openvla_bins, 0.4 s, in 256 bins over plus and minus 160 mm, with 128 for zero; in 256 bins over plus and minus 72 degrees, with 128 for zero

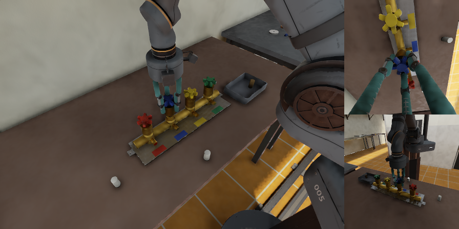R -10 -29 620, 5 67 74, 93 24 -28, 39. Base. Camera 552, -6 -67 -74

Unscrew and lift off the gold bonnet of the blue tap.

146 134 99 128 128 128 59 128 128 128
